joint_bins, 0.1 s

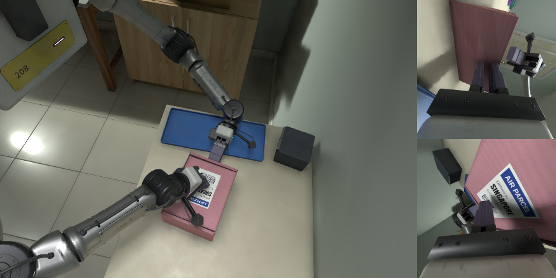R joints 64 32 -93 96 51 -31 -70, 551 -17 119, 39 62 -68, -36 -58 -73, 0. L joints 33 28 -47 72 -63 57 1, 544 95 74, 5 -95 -31, 2 -31 95, 14. Torso joints 417. Base. Camera 650 -309 856, -17 50 -85, 90 42 7

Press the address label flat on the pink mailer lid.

130 134 124 128 135 134 121 1 128 128 128 128 128 128 128 39 128 128 128 128
